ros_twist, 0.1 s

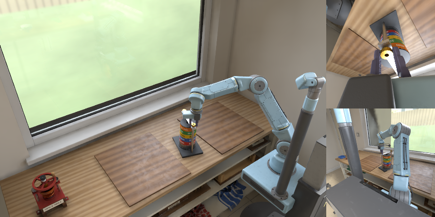R 439 379 238, -1 -1 -100, 55 83 -1, 24. Base. Camera -533 1281 1241, 68 -47 -56, -57 -82 -1

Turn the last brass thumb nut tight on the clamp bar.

twist: {linear: {x: 0.000, y: 0.004, z: -0.001}, angular: {x: 0.01, y: -0.01, z: -0.57}}
gripper: {position: 0.000}
cmd_vel: {linear: {x: 0.000, y: 0.000}, angular: {z: 0.00}}
